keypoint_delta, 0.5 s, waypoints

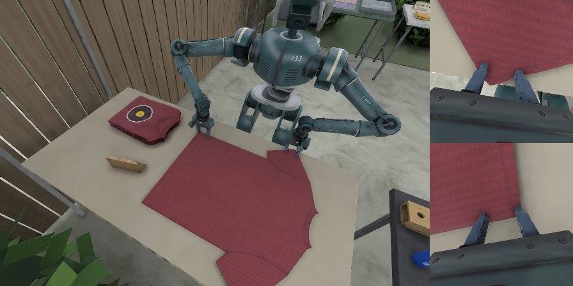R -47 846 778, 0 100 1, -88 0 48, 50. L 425 846 652, 0 100 1, -88 0 47, 50. Base. Camera 1661, 2 77 64, 100 -2 0

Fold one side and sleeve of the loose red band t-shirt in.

R501502500491499505515501491 L500503500511500493488499507 B499500500
